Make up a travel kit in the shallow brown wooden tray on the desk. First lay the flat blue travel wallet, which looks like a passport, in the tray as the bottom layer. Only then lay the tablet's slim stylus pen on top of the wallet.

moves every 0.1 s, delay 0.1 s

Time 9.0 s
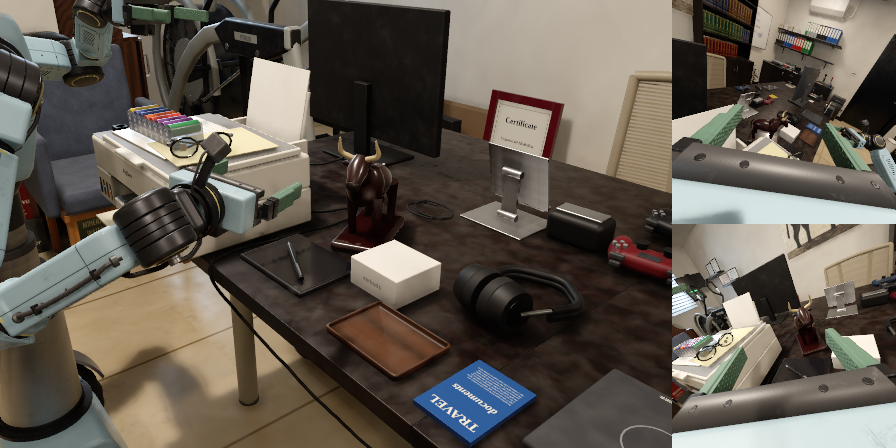C525 R472575447541507591590515459110e383604398 L430532541592508462463491408110e344564616

hold
R501500500
R504501498499501499500
R509504495496503497500
R516507492494506494500
R522509489491508492500e504496496
R527511485488510491500e506493493
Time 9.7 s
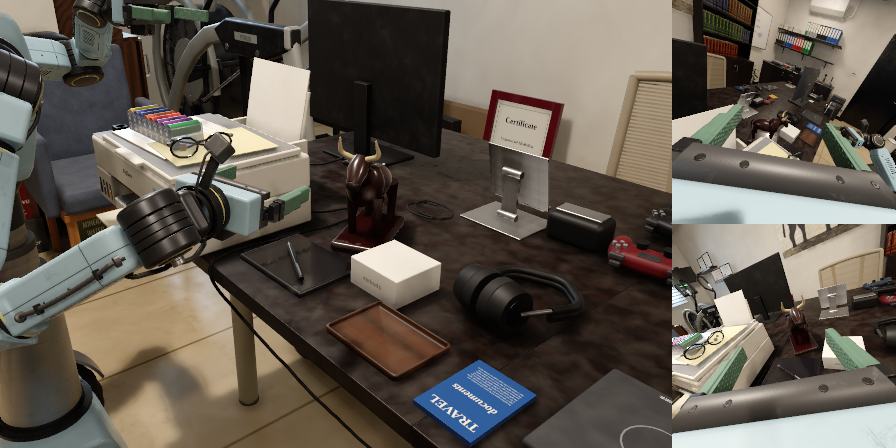C525 R478578444547510588588506452110e385603397 L430532541592508462463491408110e344564616

R532513481485511488500e508493493
R537514477482512486500e510493493
R540514472478513484500e511492493
R542514466473514483500e512491492
R543513461469514481500e513490492
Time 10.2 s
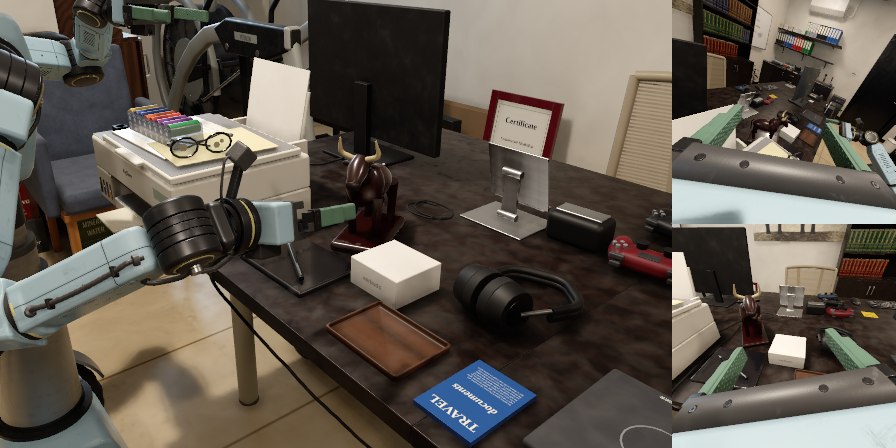C525 R495584434566520572574471440110e389600394 L430532541592508462463491408110e344564616

R544509457464514479500e514488492
R543505453459513479500e515487491
R541500451454512478500e517486491
R539494451450510478500e517485492
R537486453445509478500e518483493
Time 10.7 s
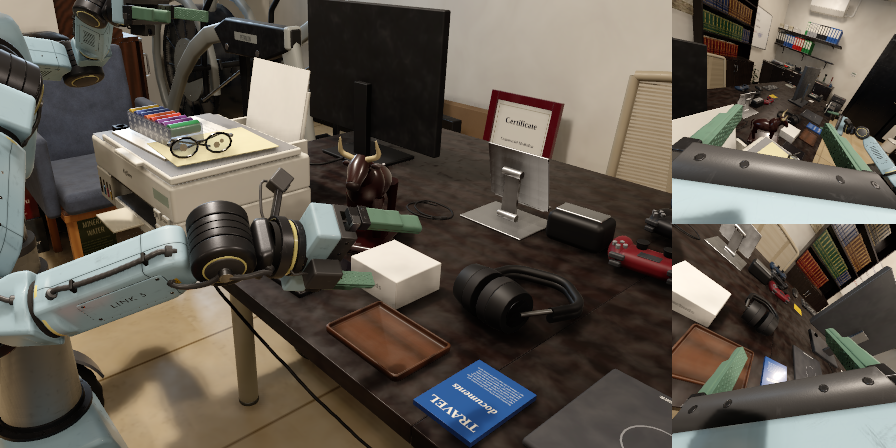C525 R521588407592526531533408478110e400592389 L430532541592508462463491408110e344564616

R533479457441508479500
R530472463437506479500
R527468472434504480500
R524465483432503481500
R521465494430501482500
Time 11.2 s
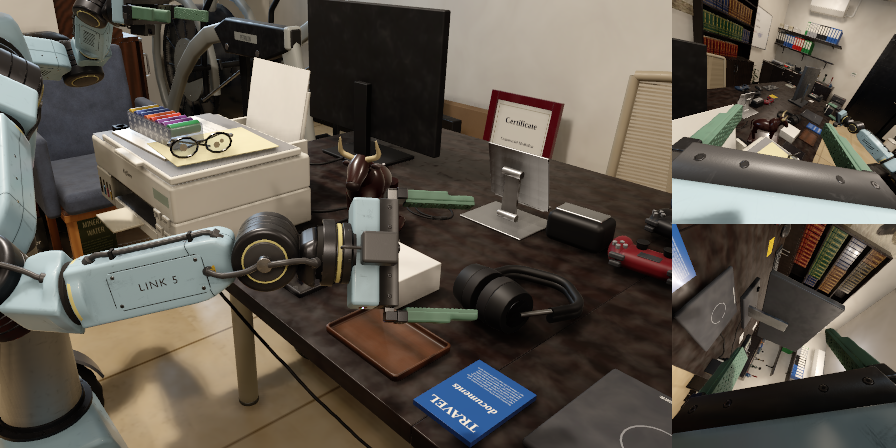C525 R537577389600505504501429570110e408583386 L430532541592508462463491408110e344564616

R518467504429500483500
R515473513429498484500
R513480521430496485500
R510490527431494485500
R508500528432492486500
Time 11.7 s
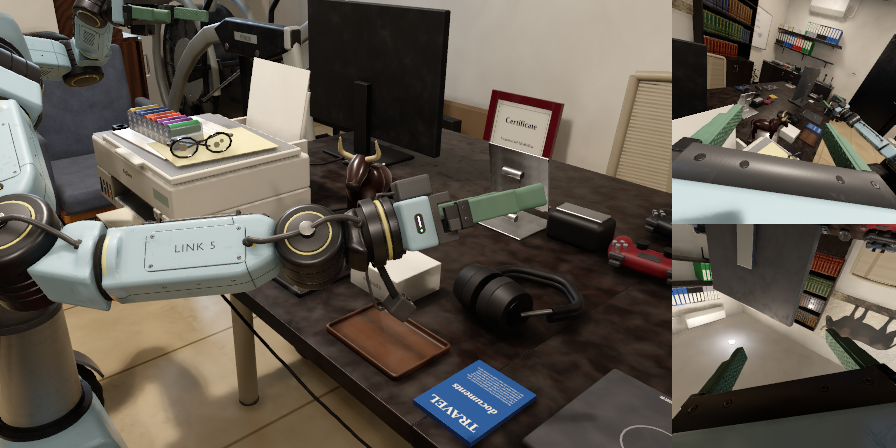C525 R547561392597483519493554584110e419572385 L430532541592508462463491408110e344564616

R505509526434490488500
R502517523436487489500
R500524518440485491500
R498528510444484493500e515483506
R494530503447483494500
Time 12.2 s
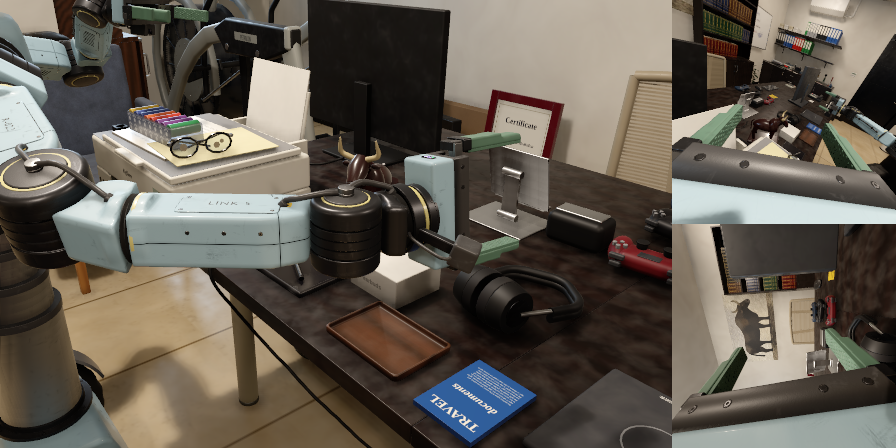C525 R549567405585506552508597475110e428560387 L430532541592508462463491408110e344564616

R492530496452483496500
R490529490456483499500
R489526485461483501500
R489521482466484502500
R488517481470485503500
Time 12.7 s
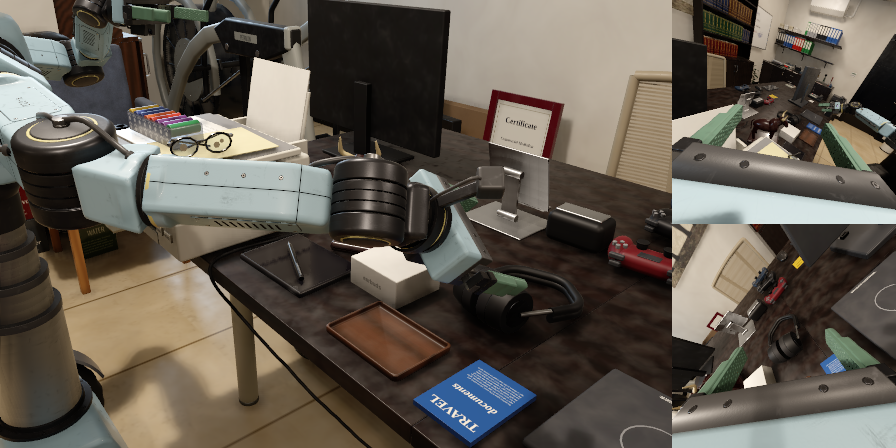C525 R544582402568550553534542416110e434551390 L430532541592508462463491408110e344564616

R488514481474487504500
R490510482479489504500
R491507484484492504500
R493505488488494504500
R495503492491496503500
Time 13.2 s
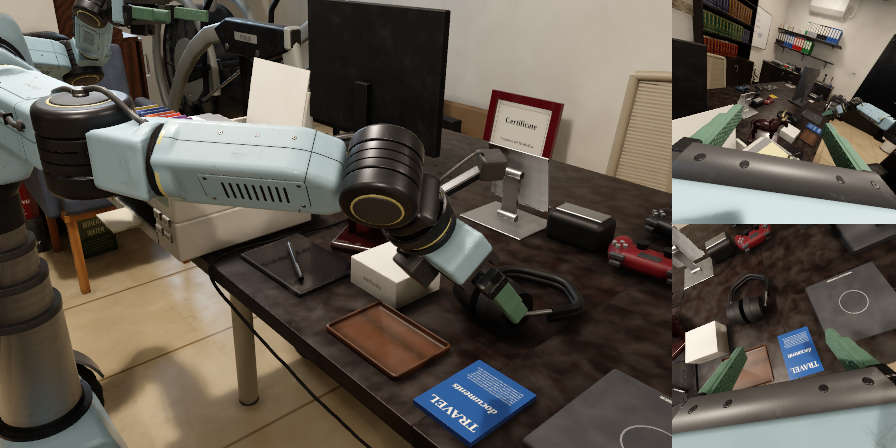C525 R538589391552577538554504416110e438545393 L430532541592508462463491408110e344564616

R497502496495497501500
hold
R500500499
hold
hold
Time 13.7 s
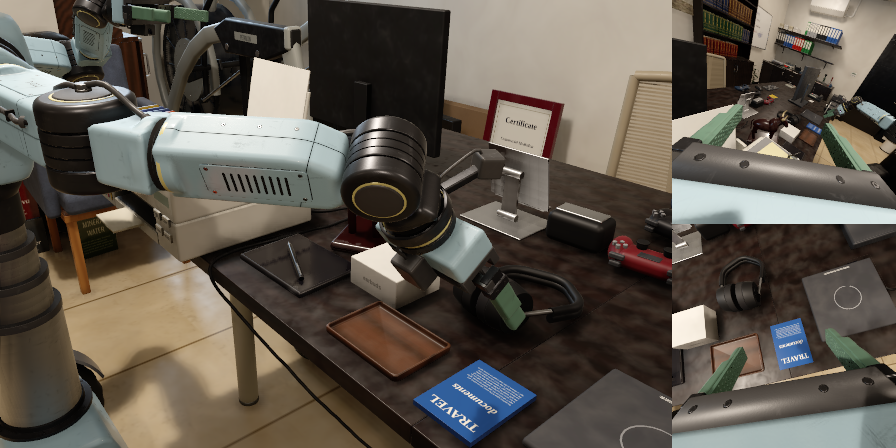C525 R537590389549580535558500418110e439545393 L430532541592508462463491408110e344564616

hold
R500502500 L500499500
R500506500e500507500 Le502501500
R500509500e500511500 Le503502501
R500512500e500513500 Le504502501
R500514500e500514500 Le505502500
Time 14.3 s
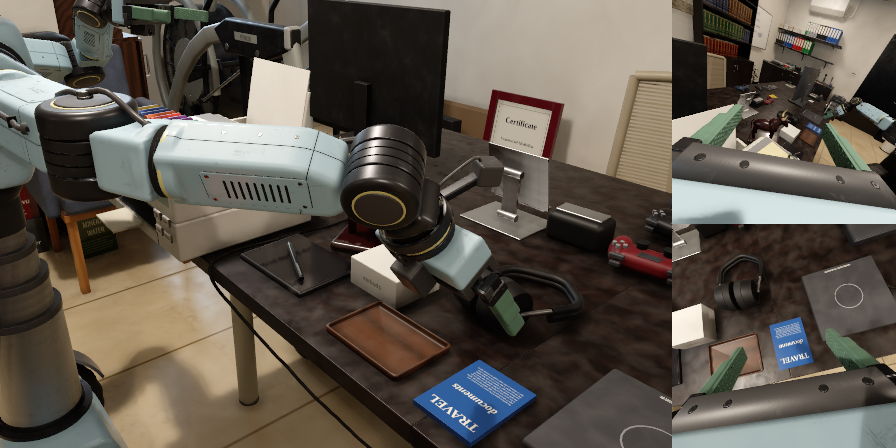C525 R537593389549580535558500418110e439549393 L430532541592508462463491408110e345565616

R500517500e500517500 L500499500e505503500
R500518500e500519500 Le505503500
R500519500e500520500 Le505503500
R500520500e500520500 Le505504500
R500519500e500520500 Le505504499
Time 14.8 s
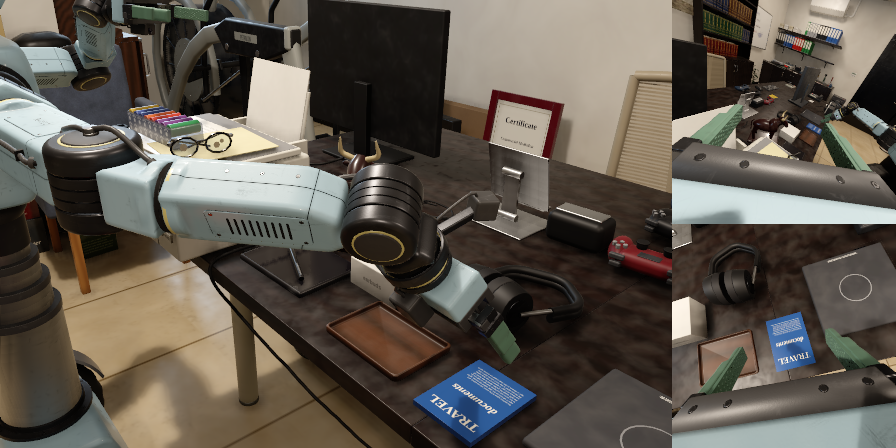C525 R537603389549580535558500418110e439559393 L430531541592508462463491408110e348567616

R500518500e500519500 Le504504499
R500517500e500518500 L499500500e503504499
R500515500e500516500 Le503504499
R500513500e500513500 Le502503499
R500510500e500510500 L500500500e502503499
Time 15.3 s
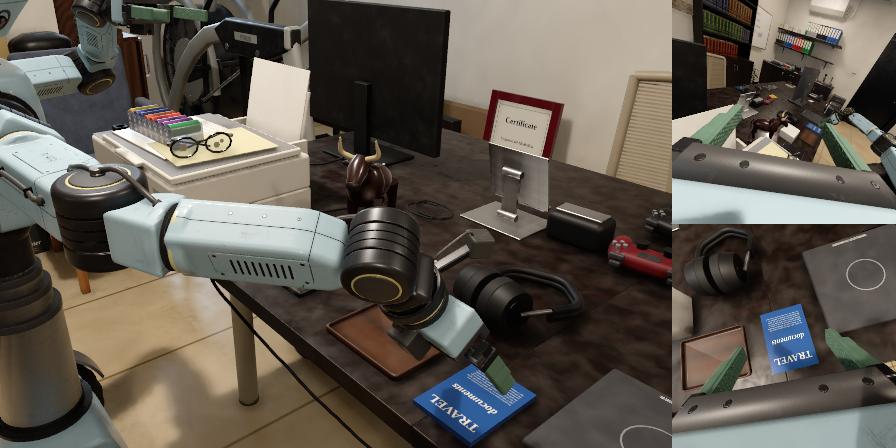C525 R537613389549580535558500418110e438568393 L430532541592508462463491408110e349569616

R500507500e500507500
hold
hold
hold
hold
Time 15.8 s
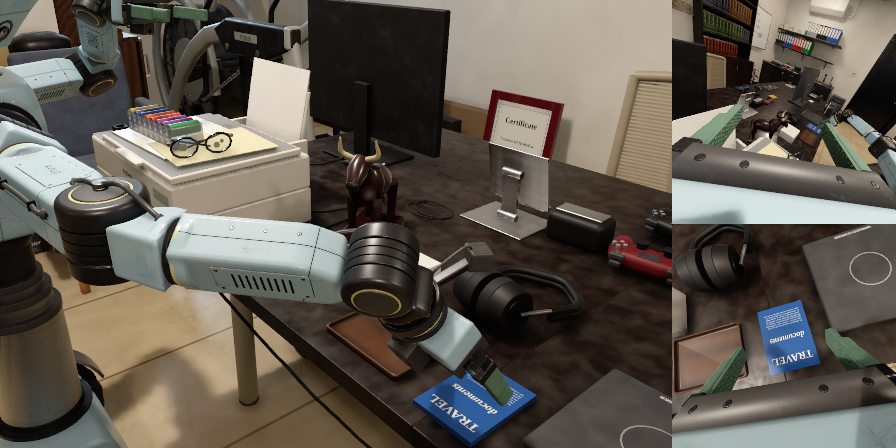C525 R537615389549580535558500418110e439570393 L430531541592508462463491408110e350570615

R505511504500500501494
R510521507500501501500
R511523506
R508522504
R505519503
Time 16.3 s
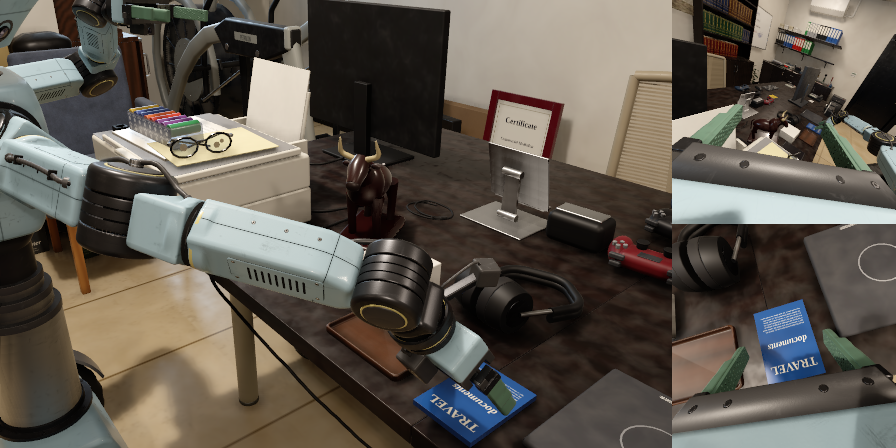C525 R540623391549580534557500418104e445566400 L430531541592508462463491407110e350570615

R502514502
R500508501
hold
R500501500
hold
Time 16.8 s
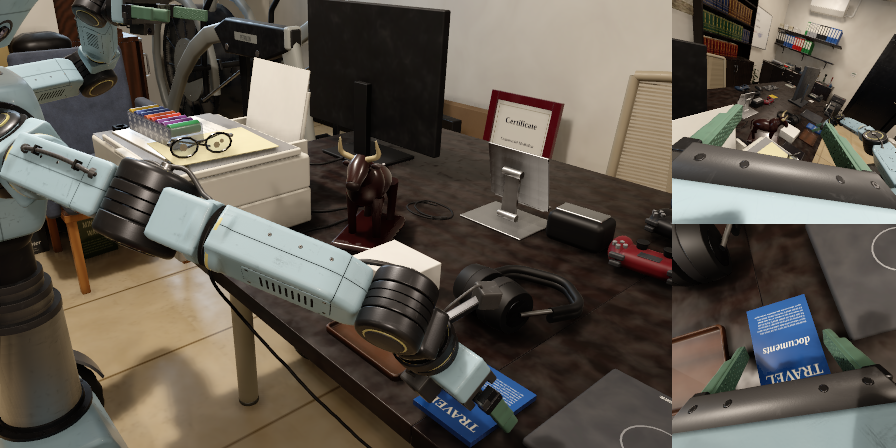C525 R541628392549580534556500417104e447568402 L430531541592508462463491407110e350570615

hold
hold
R500500500500500500480
hold
hold
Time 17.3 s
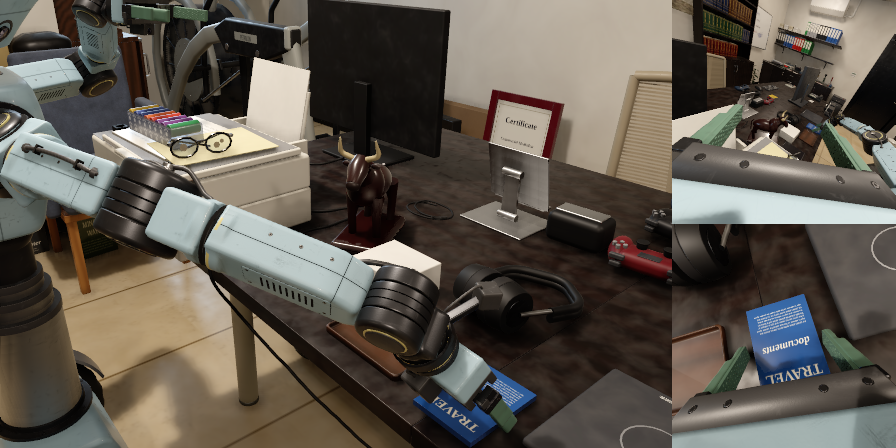C525 R541628392549580534556500417095e447568402 L430532541592508462463491407110e350570615

hold
R499495500500501500500
R498486501500503500495
R497480502500504500500e481500479
R495484503500506501500
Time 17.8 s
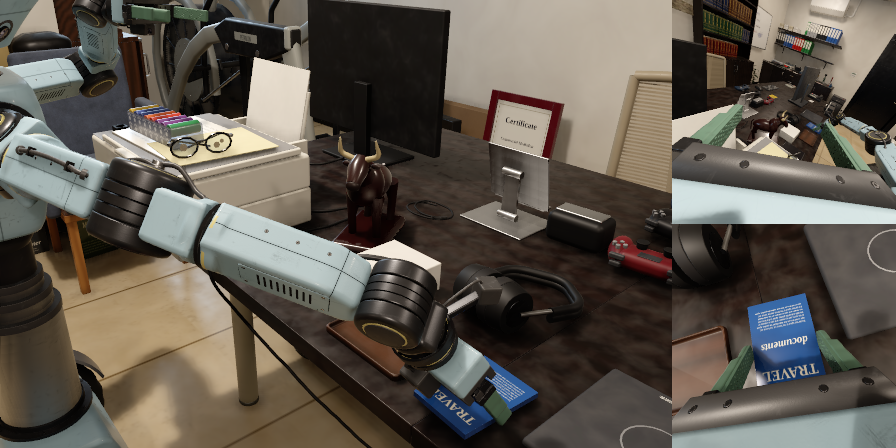C525 R540624392550580532554500416087e442567397 L430532541592508462463491408110e350570615

R495489503500509500500
R496491505500510499500
R495491505499511499500
R492492508499514500500
R489493511500517500500
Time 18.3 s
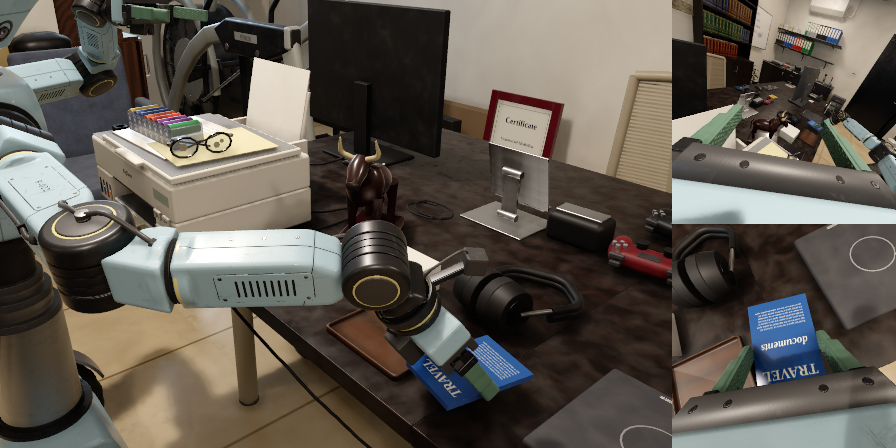C525 R538619396554580525541500409087e434578390 L430532541592508462463491408110e350570615

R488494512500518500500
R488496513500518500500
R487497514500518500500
R487498515500518500500
R487499515500518500500
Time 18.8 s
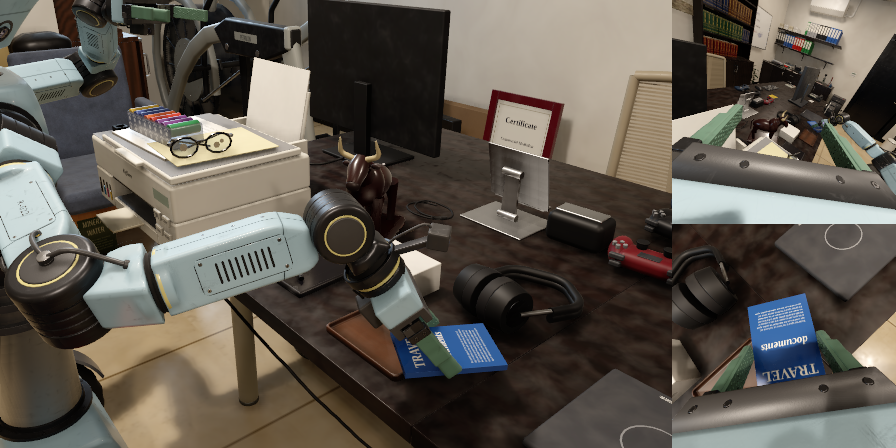C525 R531616403560580503505500400087e426586386 L430532541592508462463491408110e350570615

R486500515500517500500
R486499515500517500500
R486499515501518500500
R486498515501518500500
R486498514500518500500
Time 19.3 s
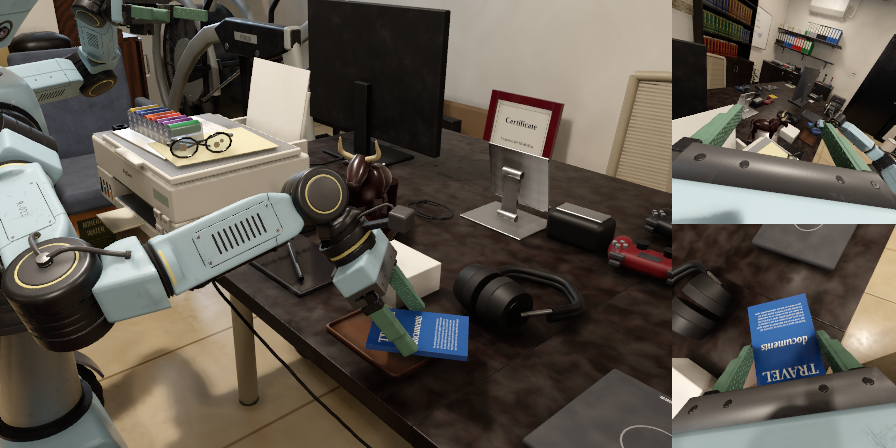C525 R523615411558580483472500404087e427585386 L430532541592508462463491407110e350570615

R486499515500518500500
R485499516500517500500
R485499515500517500500
R485499515501518500500
R485499516501518500500
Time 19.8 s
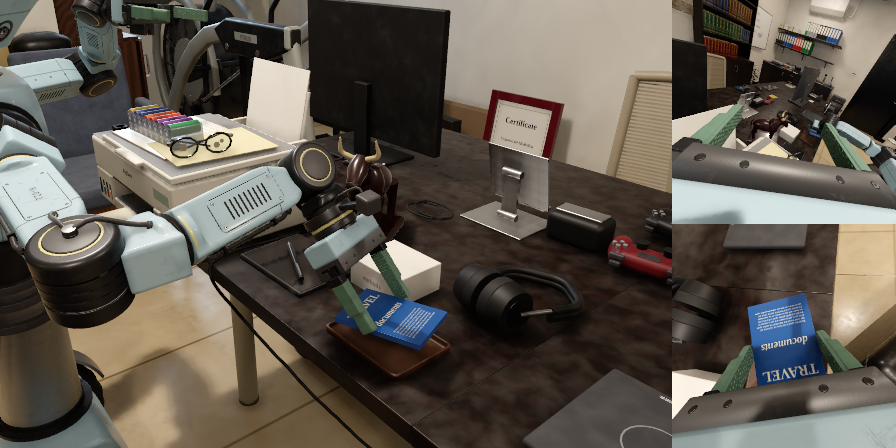C525 R515615420549580465442499419087e434577389 L430532541592508462463491407110e350570615

R485499516500517500500
R484499516500515500500
R485499515500512500500
R491500509
R497500503501502500500
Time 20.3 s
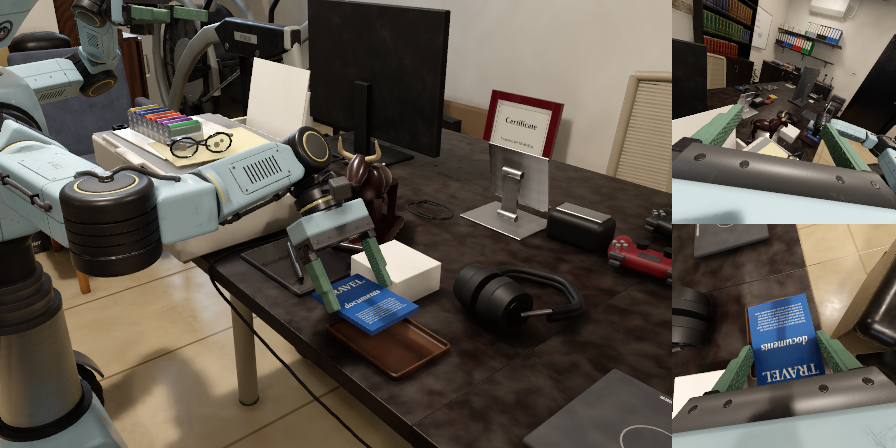C525 R507614428538579452422500437087e441567395 L430532541592508462463491407110e350570615

R500500500
hold
hold
R500500500
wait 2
R509507497502500502500
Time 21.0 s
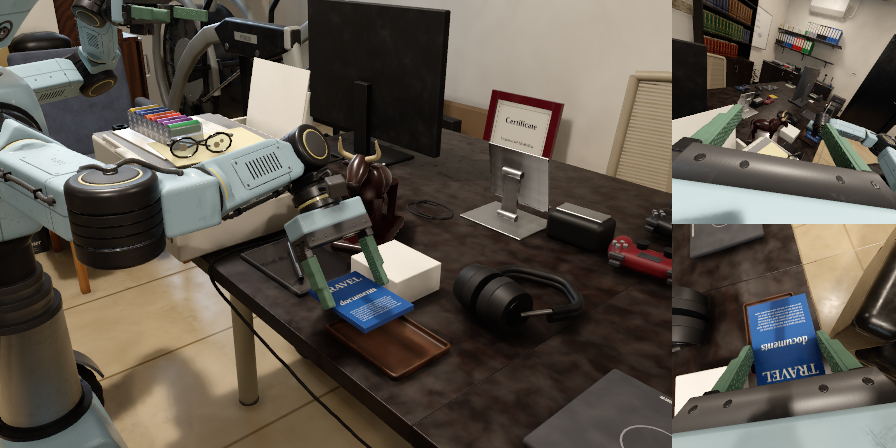C525 R506614428537580453421500438087e441567395 L430532541592508462463491407110e350570615

R518513494504500504500
R520516494504500504500
R516516496504499503500
R510514498
R505512499
